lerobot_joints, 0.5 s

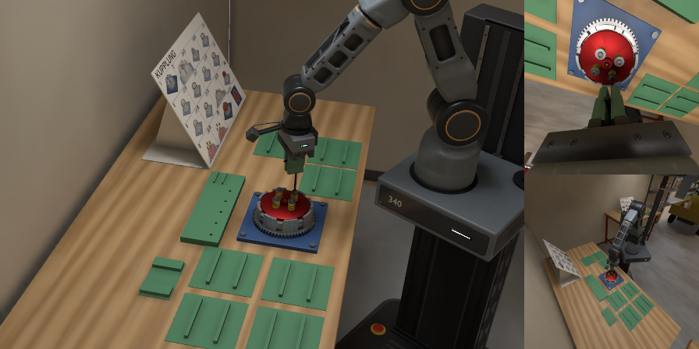R joints 46 17 127 0 37 -18, 303 -255 156, -1 0 -100, -47 -88 0, 4. Torso joints 591. Base. Camera 1421 600 1088, -63 -54 -56, -67 74 4
{"j1.pos": 46.3, "j2.pos": 16.8, "j3.pos": 126.7, "j4.pos": -0.4, "j5.pos": 37.1, "j6.pos": -17.7, "grip.pos": 5, "t1.pos": 591.4, "forward.pos": 0.0, "left.pos": 0.0, "turn_left.pos": 0.0}

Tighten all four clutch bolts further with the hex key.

{"j1.pos": 46.6, "j2.pos": 16.8, "j3.pos": 126.6, "j4.pos": -0.3, "j5.pos": 37.2, "j6.pos": -5.6, "grip.pos": 0, "t1.pos": 591.4, "forward.pos": -0.1, "left.pos": 0.0, "turn_left.pos": 0.0}
